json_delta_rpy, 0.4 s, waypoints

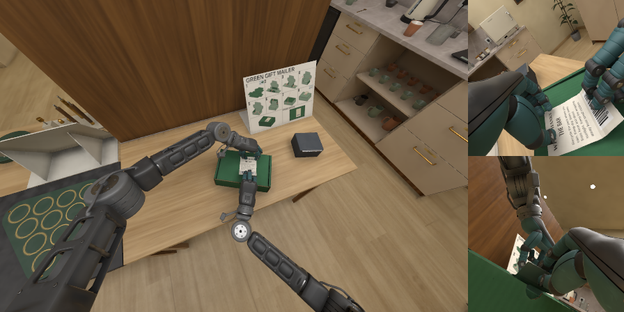R 497 -61 881, 88 -18 -43, 42 -11 90, 0, tips 16 43 123, 24 51 125, 8 53 124, -10 43 56. L 582 -75 877, 1 -15 -99, -4 99 -15, 29, tips 13 -28 123, 24 -73 126, 6 -72 125, -10 -40 66. Base. Head 0 60. Camera 227 0 1505, 50 0 -87, 0 -100 0

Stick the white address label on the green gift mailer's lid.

{"right": {"position": {"x": 1.4, "y": 0.0, "z": 0.0}, "rotation": {"roll": 0.0, "pitch": 0.0, "yaw": -0.1}, "thumb": {"thumb_x": 2.2, "thumb_y": 24.1, "thumb_z": -11.8}, "index": {"index_x": -5.3, "index_y": -18.0, "index_z": -9.8}, "middle": {"middle_x": -2.7, "middle_y": -11.4, "middle_z": -6.5}, "ring": {"ring_x": 0.0, "ring_y": -0.4, "ring_z": 0.0}}, "left": {"position": {"x": -29.3, "y": -0.1, "z": -7.9}, "rotation": {"roll": 0.0, "pitch": 0.2, "yaw": 0.0}, "grip": 0.47, "thumb": {"thumb_x": 1.1, "thumb_y": 16.8, "thumb_z": 1.7}, "index": {"index_x": -0.1, "index_y": 0.6, "index_z": -0.1}, "middle": {"middle_x": 0.0, "middle_y": 0.1, "middle_z": 0.0}, "ring": {"ring_x": 0.7, "ring_y": 0.5, "ring_z": 0.1}}, "base": {"forward": -0.1, "left": 0.1, "turn_left": 0.0}, "head": {"pan": -0.1, "tilt": 0.0}}
